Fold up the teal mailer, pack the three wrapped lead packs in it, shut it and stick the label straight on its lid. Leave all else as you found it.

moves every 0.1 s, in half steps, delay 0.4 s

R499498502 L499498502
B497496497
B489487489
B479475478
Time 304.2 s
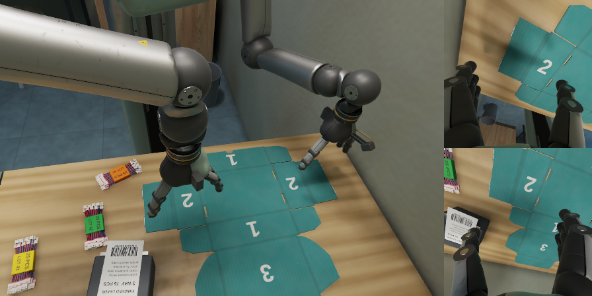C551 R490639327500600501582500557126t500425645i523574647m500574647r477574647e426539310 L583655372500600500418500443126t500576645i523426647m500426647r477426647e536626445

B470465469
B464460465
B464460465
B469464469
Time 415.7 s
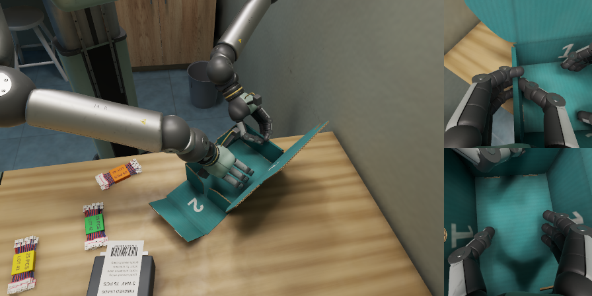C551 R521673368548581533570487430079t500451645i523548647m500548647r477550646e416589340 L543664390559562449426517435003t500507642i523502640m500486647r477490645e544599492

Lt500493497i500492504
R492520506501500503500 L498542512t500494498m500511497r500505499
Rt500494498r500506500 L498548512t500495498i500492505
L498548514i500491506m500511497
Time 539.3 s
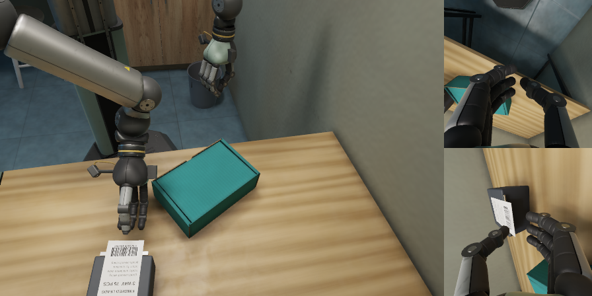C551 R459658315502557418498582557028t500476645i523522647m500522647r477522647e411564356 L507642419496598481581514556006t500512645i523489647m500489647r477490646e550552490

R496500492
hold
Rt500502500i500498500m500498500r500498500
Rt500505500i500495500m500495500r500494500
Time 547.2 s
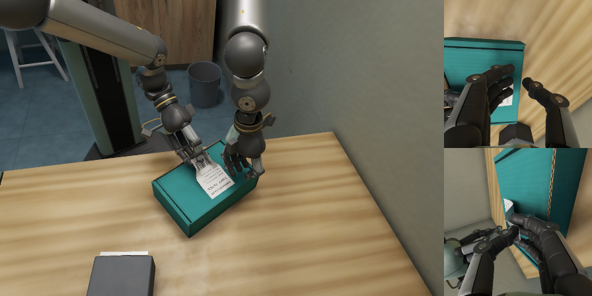C551 R495653361554557438462582543000t500494644i523499644m500507646r477500645e422557363 L524651350508599491565488425014t500516645i523485647m500485647r477485646e514552426

L499516504
L500520506
L500520506r500499501
Rt500506498i500499500m500487494r500499500 Li500498501
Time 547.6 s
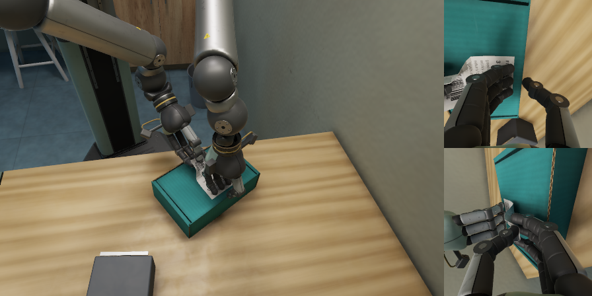C551 R495653361554557438463582543000t500494644i523498645m500507647r477499645e422557363 L514657340508599491565488425013t500516645i523486647m500485646r477485646e496560417

Li500497502m500497502r500497502
hold
Rt500505498m500490496 Li500496502
R501498503t500502499m500497499 Lm500496502r500496502
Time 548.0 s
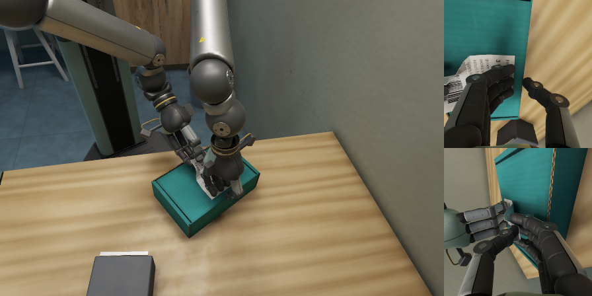C551 R495653361554557438463582543000t500493644i523498645m500507647r477499645e422557363 L514657341508599491565488425012t500516645i523487645m500487645r477487645e495561417

R502496501t500500499m500500499 Li500495503m500496503r500496503
Rt500499500i500501500m500501500r500501500 Lr500495503
R503498499t500501500m500499500r500501500 Lm500495503
Rt500500501m500499500 Li500494503r500495503
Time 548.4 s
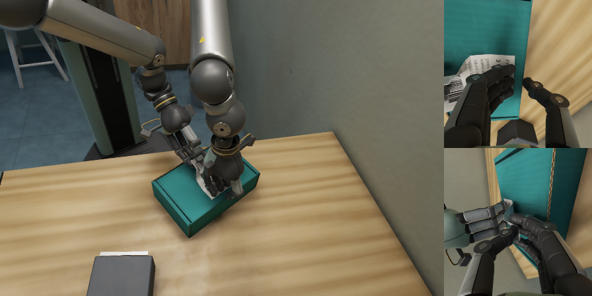C551 R495653361554557438463582543000t500493645i523498645m500507647r477498645e422557363 L514657341508599491565488425012t500516645i523487645m500487645r477487645e495561417

R503498499t500499500i500502500m500501500r500502500
R503498499t500495499i500505500m500505499r500505500 Lr500495503
R503496497t500498500i500504501m500501499r500503501 L500522506i500494502m500495502
Rt500496500i500506501m500504499r500506501 Lr500494502
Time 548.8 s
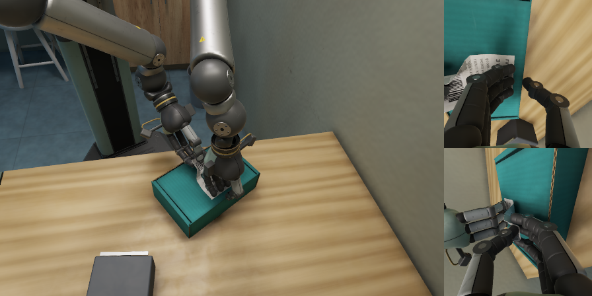C551 R495653361554557438463582543000t500492645i523498645m500508648r477499645e422556363 L514657340508599491565488425012t500516645i523486646m500486646r477486646e495561416

R503496499t500498500i500505500m500502499r500505500 Li500493502
Rt500495500i500509500m500506499r500509500 Lm500494502
R503496499t500498500i500505501m500503500r500505501 Lr500494503
Rt500495500i500507501m500505500r500507501 Lm500495503
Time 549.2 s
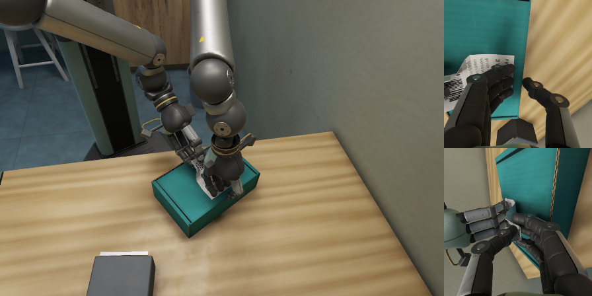C551 R496652360554557438463582543003t500490645i523502645m500511647r477502646e422556363 L514657340508599491565488425013t500516645i523486646m500486646r477486646e495561416

R500496500
R501496498t500494500i500507500m500507500r500507500
R503496499t500497500i500503500m500503499r500503500 Li500493503m500494503
Rt500495500i500505500m500506499r500505500
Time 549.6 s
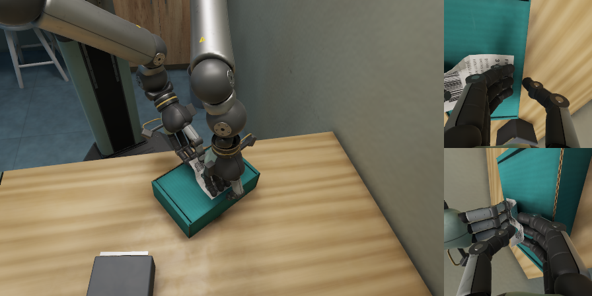C551 R496652360554557438463582543011t500486645i523510646m500515646r477510646e422555362 L514657340508599491565488425013t500516645i523486646m500485646r477485646e495561416

R503498499m500504500 Lr500494503
R501496498t500494500i500506500m500506500r500506500
R500496500t500492500i500508500m500509500r500508500
R500498500t500489500i500510500m500512500r500510500 Li500493502r500494502
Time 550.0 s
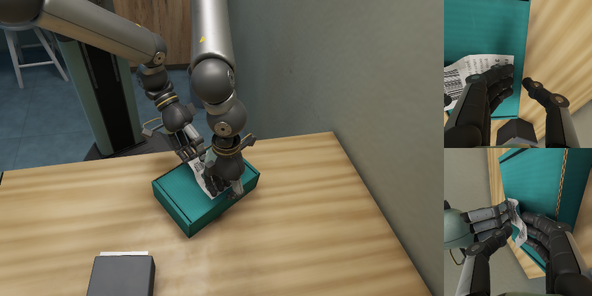C551 R497651360554557438463582543021t500481645i523515646m500521646r477516646e422555362 L514657340508599490565488425013t500516645i523485647m500485647r477485647e495561416

R499498504t500488500i500511500m500514499r500511500
R487498515t500490500i500510500m500513499r500509500e501502503
R474496532t500495500m500511499e499512497
R462490543e492520498 Lm500495502
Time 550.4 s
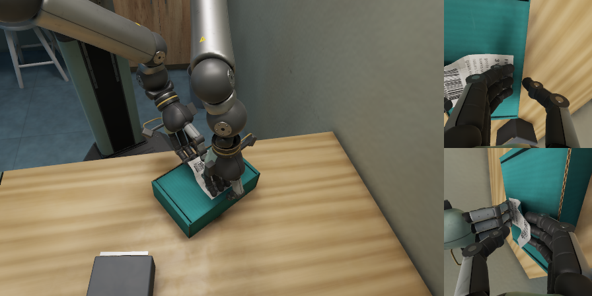C551 R497650359554557438463582543033t500476645i523521646m500527646r477522647e422554362 L514657340508599490565488425014t500516645i523485647m500485647r477485647e495561416

R462482534m500498500e490520491
R478490518m500492501e495512494
R492498506m500491501 Li500494502
Li500495502
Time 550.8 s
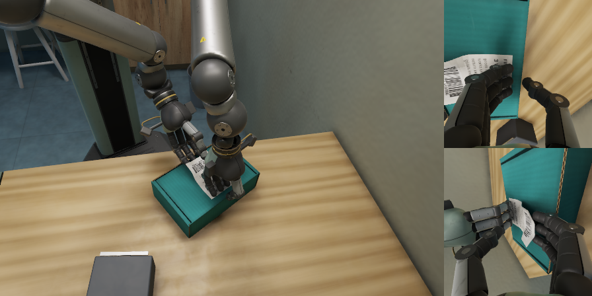C551 R493650363554557438463582543059t500465645i523533646m500542646r477533647e421557362 L514657340508599491565488425014t500516645i523484647m500484647r477484647e495561416

hold
hold
hold
R502500501
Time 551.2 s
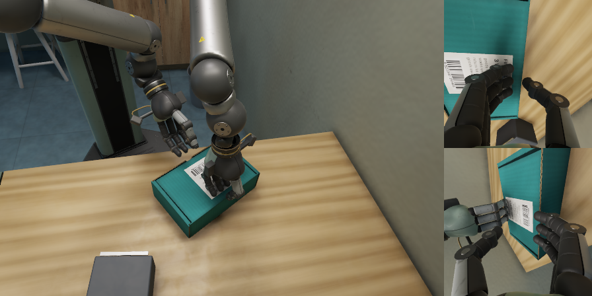C551 R489648367554557438463582543053t500465645i523534646m500536646r477534647e421559361 L514657340508599491565488425014t500516645i523484647m500485647r477485647e495561416

R503500499
hold
hold
Li500496502m500495502
hold
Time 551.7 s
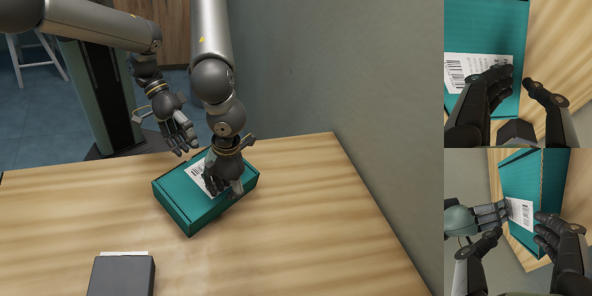C551 R489648367554557438463582543051t500465645i523534646m500534647r477534647e421559362 L514657340508599491565488425014t500516645i523484646m500485647r477485647e495561416

R481494494 L500516508
R444480479 L500504506
R416470466 L502502507495500494500
R406468465e434462457 L505500506484500485500i500497502r500495502
R407468469e435454461 L508498507475500478500
R409468470e426446467 L511500505472500475500i500500501m500499501r500499501
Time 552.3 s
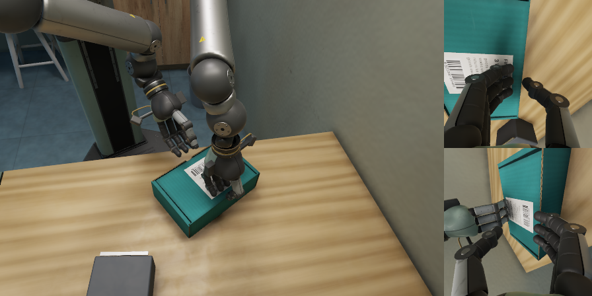C551 R486647365554557438462582543051t500465645i523534646m500534647r477534647e417557358 L514657340508599491565488425014t500516645i523484647m500485647r477485647e496561417

R430476474 L512500502472500477500i500501500m500501500
R468488490 L508500500472500477500i500502499r500501500
R494496500 L508500500472500475500i500502498m500502499
L508500502474500475500i500502498m500502499r500501499
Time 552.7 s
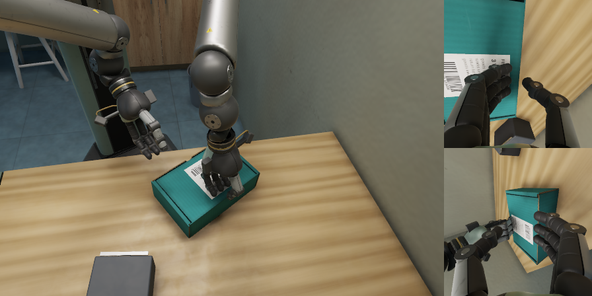C551 R469641358554557438463582543051t500465645i523534646m500534647r477534647e405551351 L515656340517597481563475427018t500516645i523481648m500481648r477481648e507557422

L507500504474500477500i500502499m500502499r500501499e510502507
R499498504 L505500504472500477500m500502499r500501499
L503500503477500480500
L501506503r500501500
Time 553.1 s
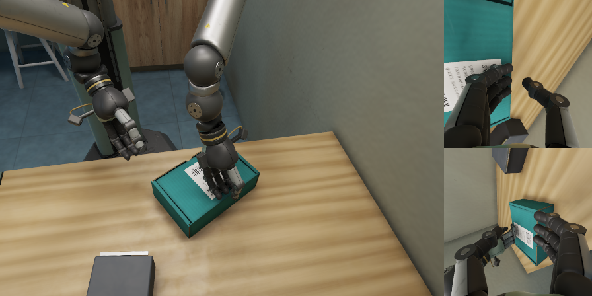C551 R460638355554557438463582543051t500465645i523534646m500534647r477534647e397545348 L517655339535585460555447436016t500516645i523484647m500483648r477483648e516556428

L501510503
hold
hold
Li500498501m500498501r500498501
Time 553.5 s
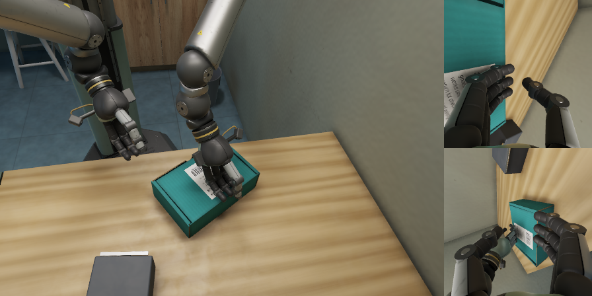C551 R459638355554557438463582543051t500465645i523534646m500534647r477534647e397545348 L519655339546571447547429447013t500516645i523485647m500485646r477485646e517557429

Li500497501r500497501
Lm500497501
Lr500496501
R501498504 Li500496501m500496501
R500498506
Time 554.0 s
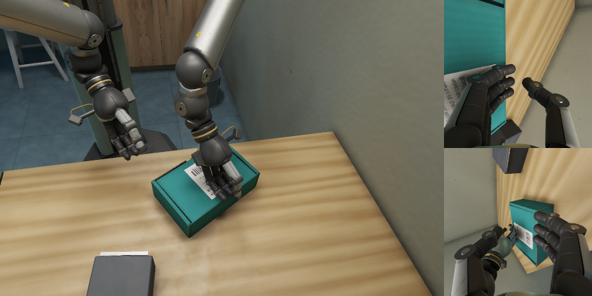C551 R459638355554557438463582543051t500465645i523534646m500534647r477534647e397545348 L519655339546571447547430447012t500516645i523487646m500487646r477487646e517557429

Li500496501r500496501
Li500496501m500496501r500496501
hold
L499508504i500496501m500496501r500496501
L489508515
L477508528r500495501
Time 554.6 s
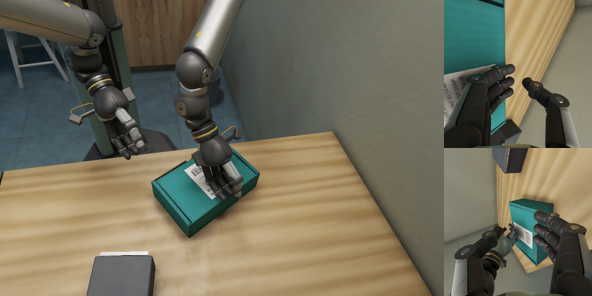C551 R459638355554557438463582543051t500465645i523534646m500534647r477534647e397546348 L519655339546571447547430447013t500516645i523486646m500486646r477486647e517557429

L469508539i500495501m500495501
L469508541
L469506541
L468506536
L468508536
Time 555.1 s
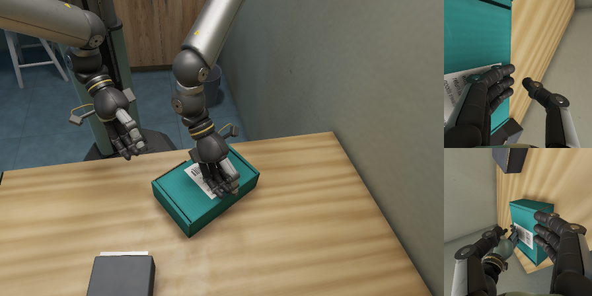C551 R460638355554557438463582543051t500465645i523534646m500534647r477534647e397546348 L515655343547571447547429447013t500516645i523486646m500486646r477486646e518557429

L468508536m500496501
L469508539
L470506537
L466506529
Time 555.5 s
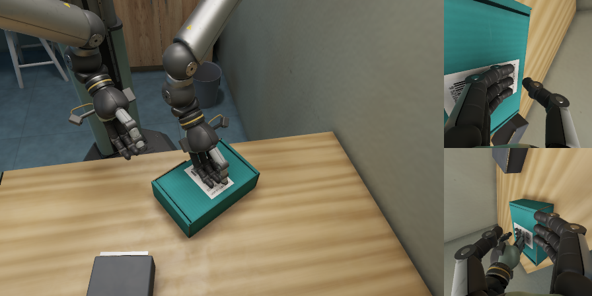C551 R460638355554557438463582543051t500465645i523534646m500534647r477534647e397546348 L509655350547571447547429447014t500516645i523485647m500485646r477485647e519558430

L466506517
L476506495
L493506477m500496502
L509506469
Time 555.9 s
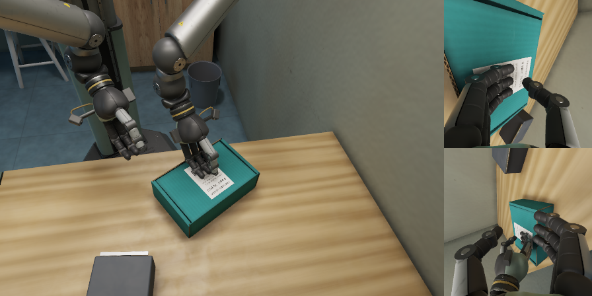C551 R460638355554557438463582543051t500465645i523534646m500534647r477534647e397546348 L503656356547571447547429447014t500516645i523485647m500485647r477485647e519560430

L523506467i500497501m500497501
L531506466i500498501
L533506468m500498500
L532506470r500498501
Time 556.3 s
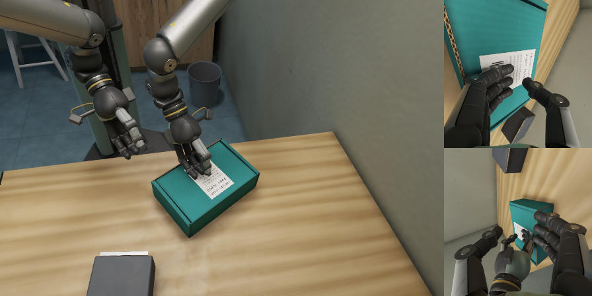C551 R459638356554557438463582543051t500465645i523534646m500534647r477534647e397546348 L501656353546571447547430446015t500516645i523484647m500484647r477484647e516560429

L533504468
L533506468i500499501m500498501
L532506470i500499500m500499500
L532506470i500499500r500498500
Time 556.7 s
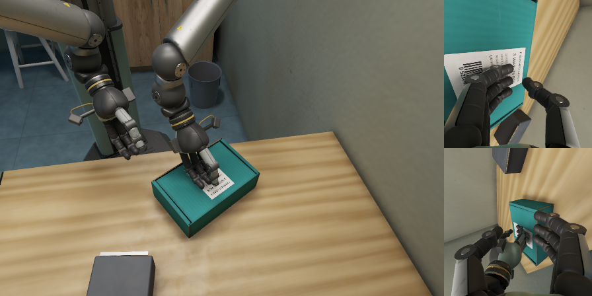C551 R459638355554557438463582543051t500465645i523534646m500534647r477534647e397546348 L507655346546571447547430446015t500516645i523484647m500484647r477484647e516559428

L530506471i500499500
L520506483r500498500
Li500499500r500498501
L504506501
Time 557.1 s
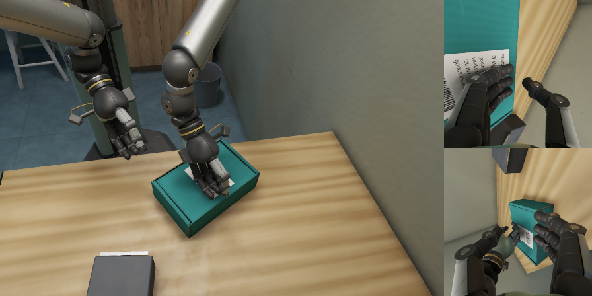C551 R459638355554557438463582543051t500465645i523534646m500534647r477534647e397546348 L513655339546571447547430446014t500516645i523485647m500485647r477484647e515559427

hold
L503502503
L503478509m500499501
L506454521t500502500i500497500m500497501r500497500
L515448546t500503500m500498500
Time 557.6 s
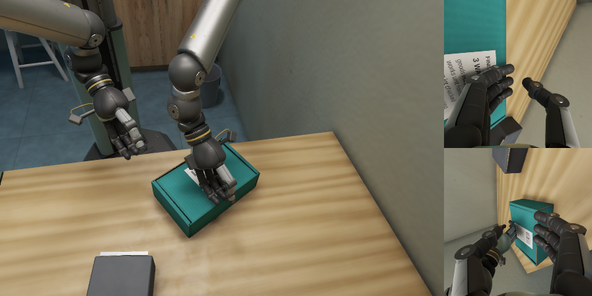C551 R459638355554557438463582543051t500465645i523534646m500534647r477534647e397546348 L515655336546571447547430446014t500516645i523485647m500485647r477485647e515559427

L523458574t500502500i500499500m500500499r500500499
L530464587t500504500i500497500m500497499r500497499e555462553
L532466587t500502500i500499500m500499500r500499500
L530468585t500505500i500496500m500496500r500496500
